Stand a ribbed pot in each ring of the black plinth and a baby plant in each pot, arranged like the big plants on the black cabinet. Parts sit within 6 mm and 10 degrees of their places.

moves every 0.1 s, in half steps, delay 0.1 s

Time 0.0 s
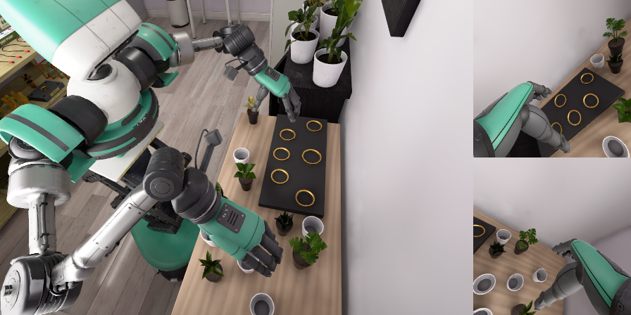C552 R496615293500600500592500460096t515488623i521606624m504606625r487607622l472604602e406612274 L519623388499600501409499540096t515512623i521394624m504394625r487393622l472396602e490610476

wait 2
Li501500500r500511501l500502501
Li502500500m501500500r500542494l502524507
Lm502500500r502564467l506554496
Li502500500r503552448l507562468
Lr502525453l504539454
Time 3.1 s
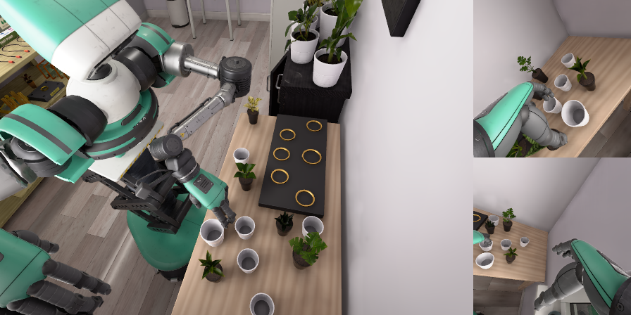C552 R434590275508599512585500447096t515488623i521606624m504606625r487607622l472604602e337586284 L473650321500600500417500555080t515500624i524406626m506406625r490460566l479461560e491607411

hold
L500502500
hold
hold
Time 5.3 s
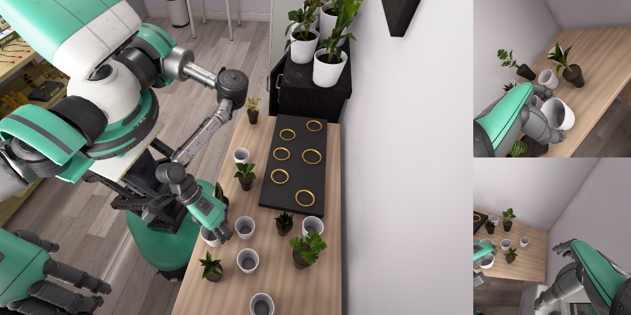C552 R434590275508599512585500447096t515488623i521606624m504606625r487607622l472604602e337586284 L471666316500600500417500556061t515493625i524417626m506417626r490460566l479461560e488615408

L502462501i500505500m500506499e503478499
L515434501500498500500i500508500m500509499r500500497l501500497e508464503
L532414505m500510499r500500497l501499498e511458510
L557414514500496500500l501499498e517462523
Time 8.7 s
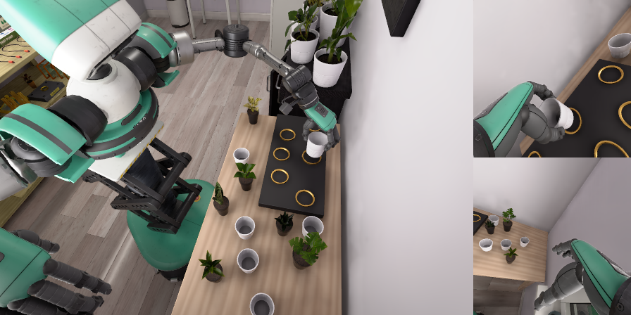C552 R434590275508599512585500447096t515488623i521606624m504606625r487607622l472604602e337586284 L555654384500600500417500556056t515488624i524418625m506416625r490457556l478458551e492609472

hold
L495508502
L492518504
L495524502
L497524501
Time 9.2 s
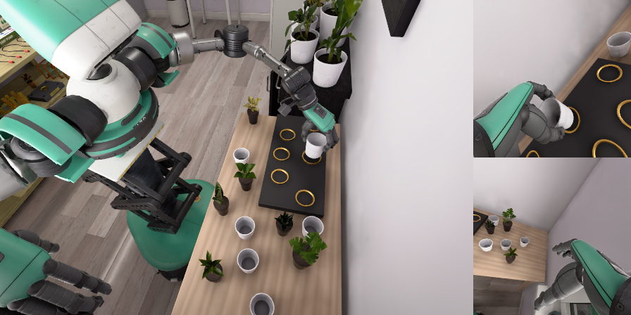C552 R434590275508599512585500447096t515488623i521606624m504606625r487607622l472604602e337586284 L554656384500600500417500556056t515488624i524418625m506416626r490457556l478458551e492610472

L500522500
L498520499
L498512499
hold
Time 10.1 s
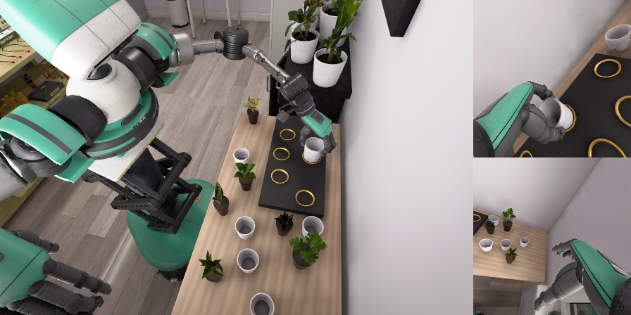C552 R434590275508599512585500447096t515488623i521606624m504606625r487607622l472604602e337586284 L554661384500600500417500556057t516488624i524417626m506415625r490457556l478458551e492612472

Lt500501500i500498500m500498500
L500498500t500502500i500497500m500497500
Lt500503500i500497500m500497500
L500496500t500509500i500492500m500492500r500502503l500501503
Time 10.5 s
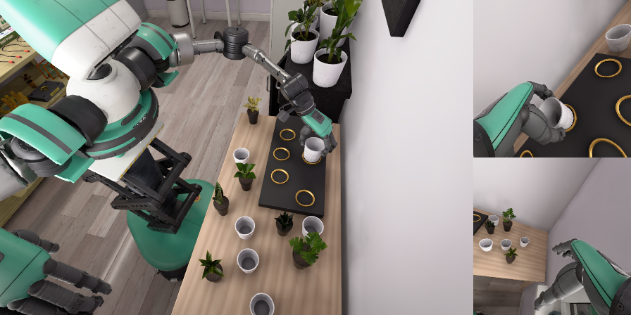C552 R434590275508599512585500447096t515488623i521606624m504606625r487607622l472604602e337586284 L554661384500600500417500556062t516491624i524415626m506413625r490457556l478458551e491612472

L498492499t500509500i500492500r500503504
L498480499m500496500r500502506l501502506
L498466499l501501503
L499452496r500500503
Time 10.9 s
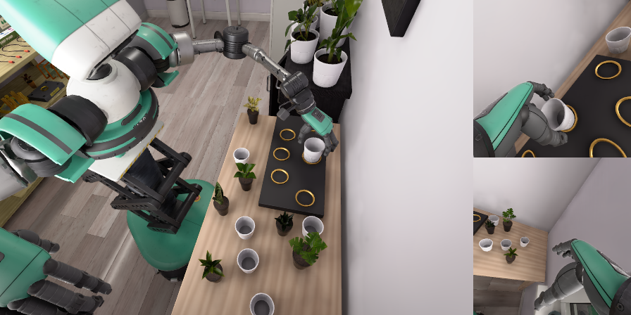C552 R434590275508599512585500447096t515488623i521606624m504606625r487607622l472604602e337586284 L554658384500600500417500556078t516500624i524407626m506406625r490460561l478460555e492611472

L498444487497502501500r500500502l500500502
L494442464494504504500r500500502
L488446438494504506500r500500502e519480458
L486458416491506507500r500500502l500500502
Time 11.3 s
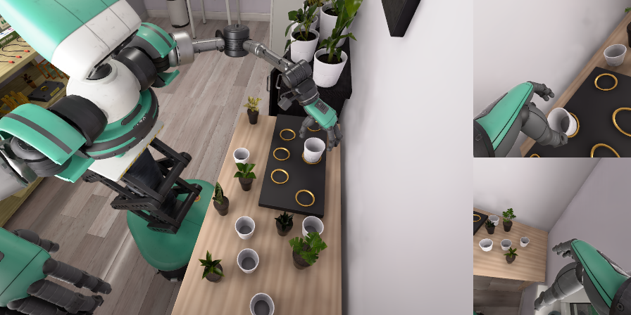C552 R434589275508599512585500447096t515488623i521606624m504606625r487607622l472604602e337586284 L553647379498600497418500558079t515501624i524407626m506406625r490460564l478460557e493609470

L484476405489508507500r500500502
L484496398488508509500
L484512396488508509500l501500501
L488524398488508510500
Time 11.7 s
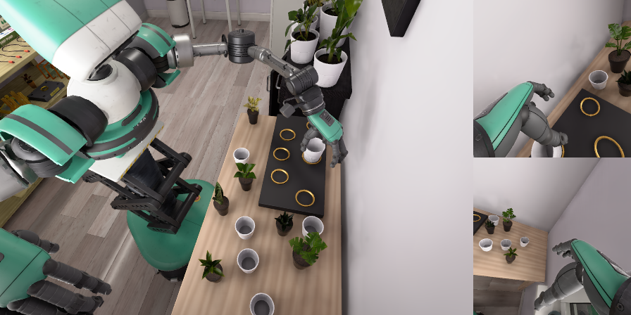C552 R434589275508599512585500447096t515488623i521606624m504606625r487607622l472604602e337586284 L550643359492599491421499562079t515501624i524407626m506406625r490460566l478460559e497608457

L489530400486508510500e505514423
L491534401486508510500
L492536404486508510500
L492540410488506510500
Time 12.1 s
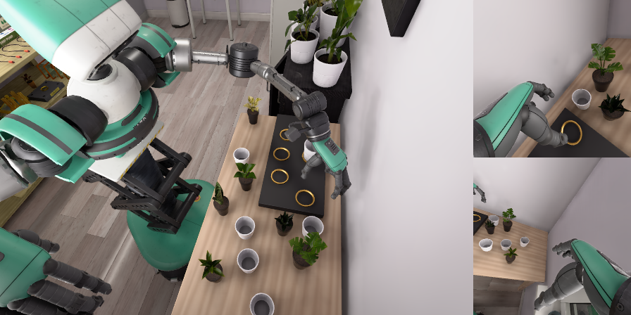C552 R434589275508599512585500447096t515488623i521606624m504606625r487607622l472604602e337586284 L547649338483597482425499566079t515501624i524407626m506406625r490460566l479460560e498611440

L495540421488506509500
L494534440492504505500
L495524460492502504500
L497514480
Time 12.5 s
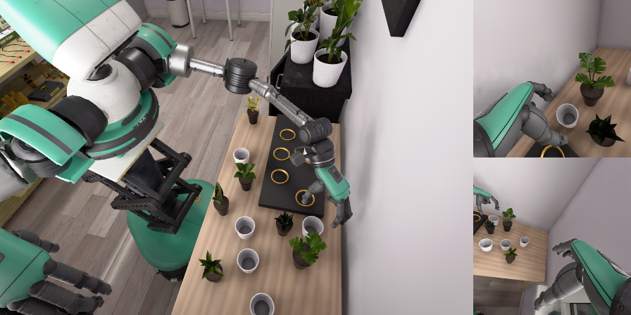C552 R434590275508599512585500447096t515488623i521606624m504606625r487607622l472604602e337586284 L545657323477594477428499569079t515501624i524407626m506406625r490460566l479460560e495615425

hold
hold
hold
hold
L495512496t500497500i500502500m500503500
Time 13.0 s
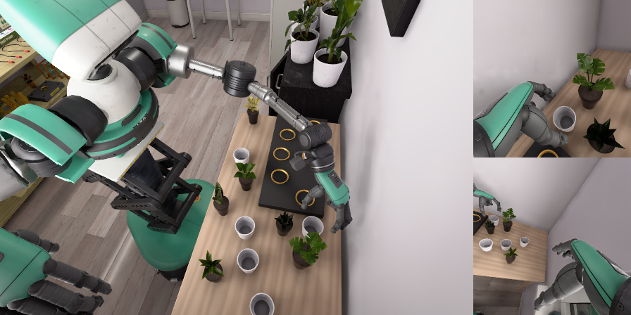C552 R434589275508599512585500447096t515488623i521606624m504606625r487607622l472604602e337586284 L545658321476594475428500569079t515501624i524407626m506406625r490460566l479460560e494616422

L490528492t500495500i500504500m500505500
L487540489t499498500i500501500m501500500
L489542490t500495500i500502500m500502500r500500499l500500499
L492538493t500498500r500501500l500501500
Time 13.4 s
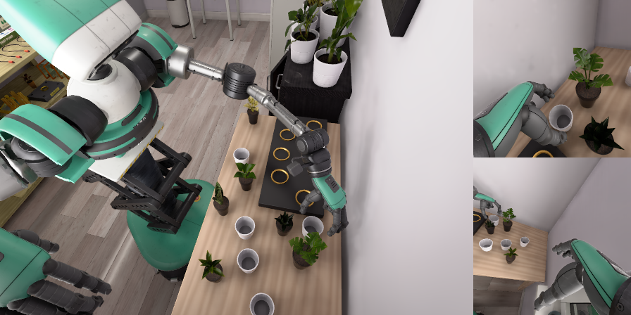C552 R434590275508599512585500447096t515488623i521606624m504606625r487607622l472604602e337586284 L544663320476594475428500569073t515497624i524409626m506410626r490460566l479460560e494618421

L495532496t500496500m500503500r500500499
L498518499t500491500i500505500m500506499r500500498l500500498
Lt499500500i500501500m500501500r500499500l501500500
Lm500499500r500500501l500500501
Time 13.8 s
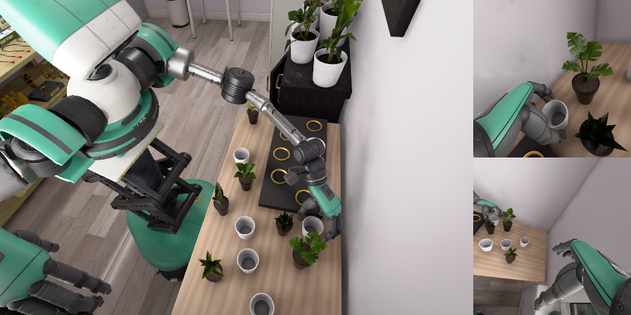C552 R434590275508599512585500447096t515488623i521606624m504606625r487607622l472604602e337586284 L543669319476594475428500569066t515493624i524411626m506412625r490460565l479461559e492621420

Lt500505500
Lt500497500i500502500m500503500
L500502500t500490500i500508500m500510500
Lt500488500i500511500m500512500
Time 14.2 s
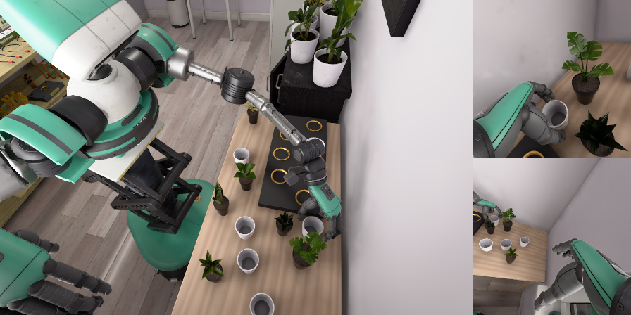C552 R434590275508599512585500447096t515488623i521606624m504606625r487607622l472604602e337586284 L543669319476594475428500569067t515494625i524412626m506412625r490460566l478461560e492621420

Lt500489500i500511500m500512500
Lt500504500i500511500m500502500
Lt500497499i500500499m500502499r500500499l501500499
L499498502t501489498i499501499m500503498r500500497l501500497
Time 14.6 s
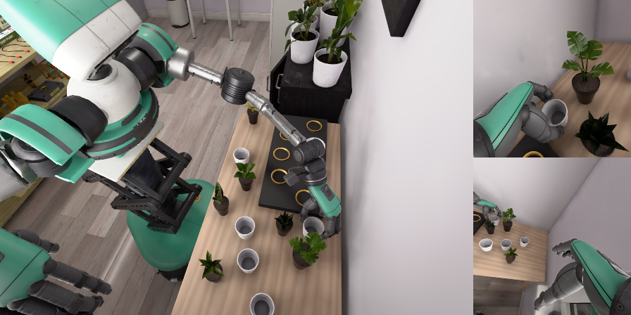C552 R434590275508599512585500447096t515488623i521606624m504606625r487607622l472604602e337586284 L543669319476594475428500569050t515487625i524422626m506422626r490460566l478461560e492621420

L499486502t502481497i499501499m500505498
L501468504t501485499i499504500r500500497l501500497e508480507
L505446515t501486499i499508500m500509499r500500497l501499497
L509436533
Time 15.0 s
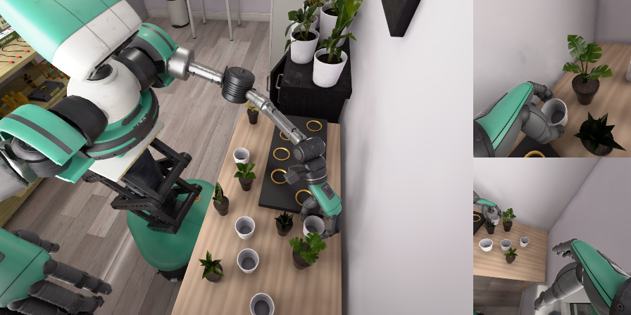C552 R435590275508599512585500447096t515488623i521606624m504606625r487607622l472604602e337586284 L543667319476594476428500569049t515484624i524420625m506421625r490460563l479461557e493620421

L509440558r500500497l500500498
L504450576t500485498i500507499r500500497l500500498
L496474586
L489496583m500508498r500499497l500499498
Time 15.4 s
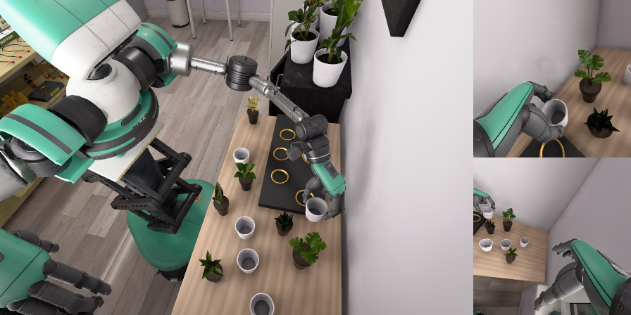C552 R434590275508599512585500447096t515488623i521606624m504606625r487607622l472604602e337586284 L544655329477594475428500569048t515485625i524422626m506422625r490460560l479461554e496616432

L489514566
L492518544e499504544
L497514520t501485498i499506499r500499499l500499499
L500504506
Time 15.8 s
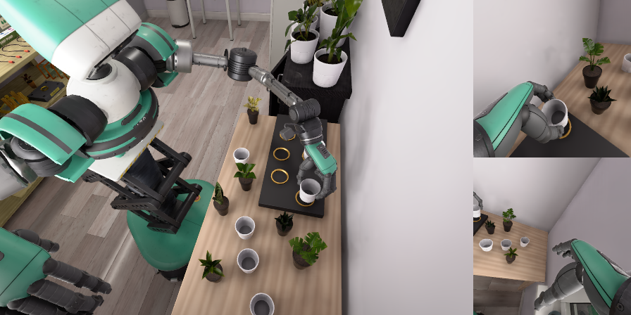C552 R434589275508599512585500447096t515488623i521606624m504606625r487607622l472604602e337586284 L542657343477594475428500569048t515485625i524422625m506422625r490459557l479460552e497618447

hold
Lr499499499l500499499
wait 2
L501512503
L501526504
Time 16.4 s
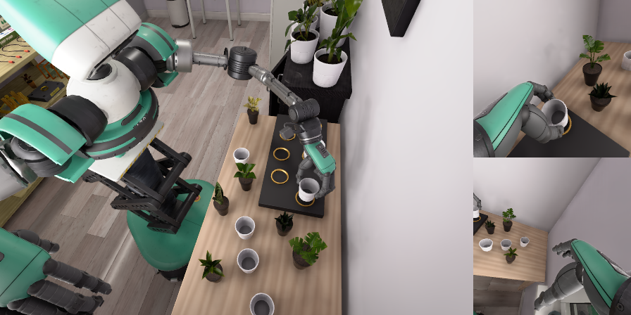C552 R434589275508599512585500447096t515488623i521606624m504606625r487607622l472604602e337586284 L542657344476594475428500569048t515485625i524422625m506422625r490458556l478458551e497618448

L500532506
L499528504
L499516502
L500506500
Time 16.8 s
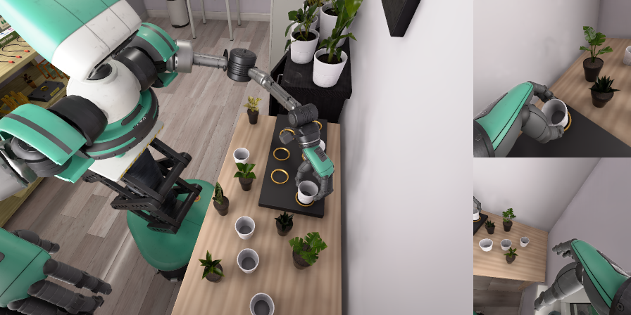C552 R435590275508599512585500447096t515488623i521606624m504606625r487607622l472604602e337586284 L542663345476594475428500569048t515485625i524422625m506422625r490458556l478458551e496620448

L500500500
hold
hold
hold
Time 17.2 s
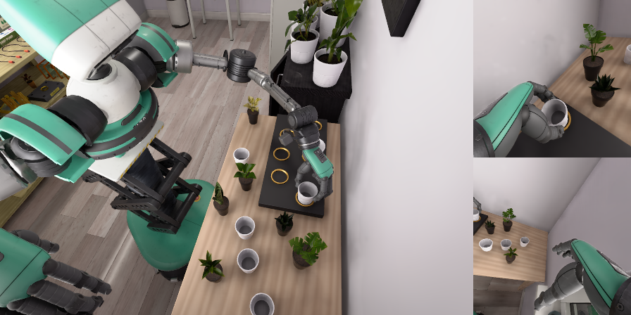C552 R434590275508599512585500447096t515488623i521606624m504606625r487607622l472604602e337586284 L542664345476594475428500569048t515485625i524422625m506422625r490458556l478458551e496620448

hold
hold
L502502501
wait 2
L499500502
Lt500492499i500503500m500504499
L500498500t500501500i500501500m500501500
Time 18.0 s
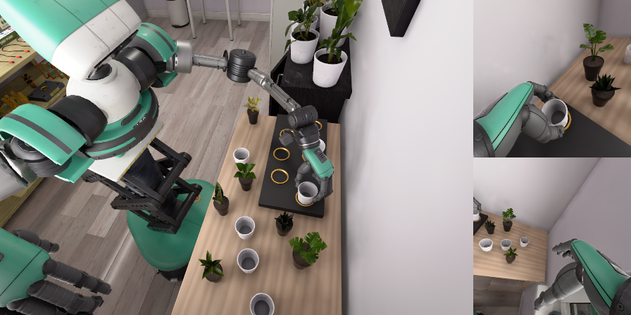C552 R434590275508599512585500447096t515488623i521606624m504606625r487607622l472604602e337586284 L542664345476594475428500569048t515485625i524422625m506422625r490458556l478458551e496620448

Li500499500m500499500
Lt500502500i500498500m500498500
Lt500501500i500497500m500498500
Lt500502500i500497500m500497500
L500496500t500507500i500492500m500492500r500500503l500502503
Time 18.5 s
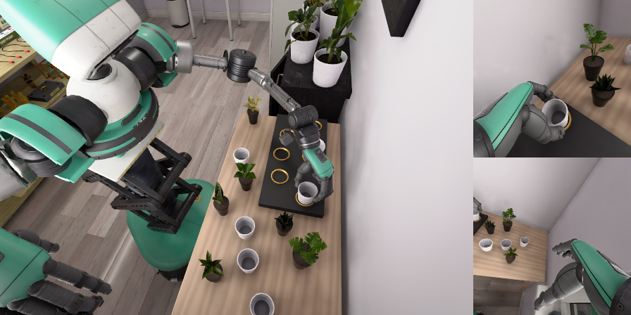C552 R434590275508599512585500447096t515488623i521606624m504606625r487607622l472604602e337586284 L542664345476594475428500569054t516488625i524419625m506420625r490458556l478458551e496620448

L500494500t500507500m500492500r500501504l500501503
L500486500r500502508l501502506
L499472502l501500504
L496456499m500499500l500500503
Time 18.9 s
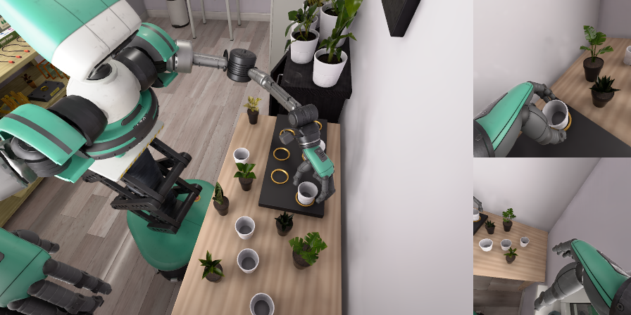C552 R434590275508599512585500447096t515488623i521606624m504606625r487607622l472604602e337586284 L542662345476594475428500569068t515495625i524412625m507412625r490460562l478460555e496620448

L492444493r500500502l500500502
L479438482500502500500r500500502
L459434466e508468484
L439442452503502499500l501500501
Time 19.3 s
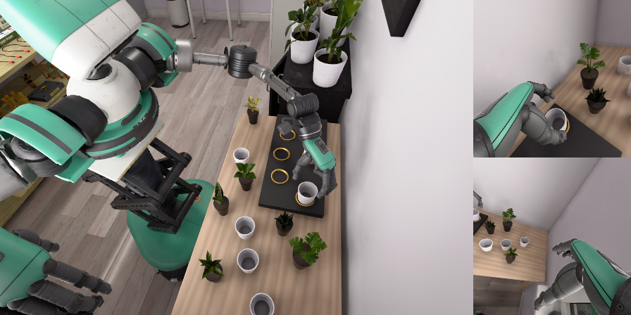C552 R434589275508599512585500447096t515488623i521606624m504606625r487607622l472604602e337586284 L540650342476594475428500570069t515495625i524412625m507412625r490460565l478460558e497616448

L422456444
L414476443
L410492444l500501501
L410506442500498500500
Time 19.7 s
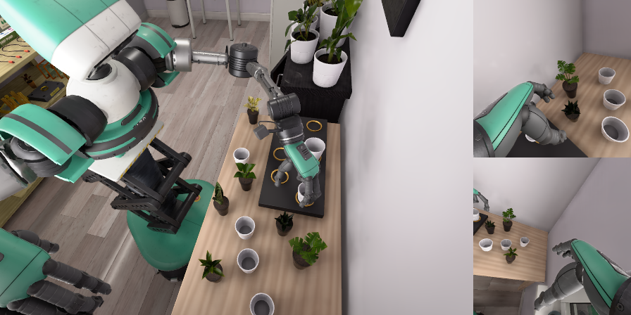C552 R434590275508599512585500447096t515488623i521606624m504606625r487607622l472604602e337586284 L524643331477594477429500570069t515495625i524412625m507411625r490460566l479460559e498612442

L414520439e497506454
L423532431e495508445
L436540424499500502500e488514434
L450544420e482516427
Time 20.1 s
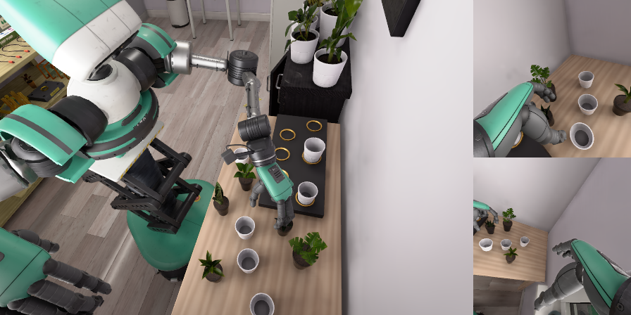C552 R434590275508599512585500447096t515488623i521606624m504606625r487607622l472604602e337587284 L507648318477594477428500569069t515495625i524412625m507411625r490460566l478461560e497613433

L462544422497500501500
L475540434
L484534451
L493524472
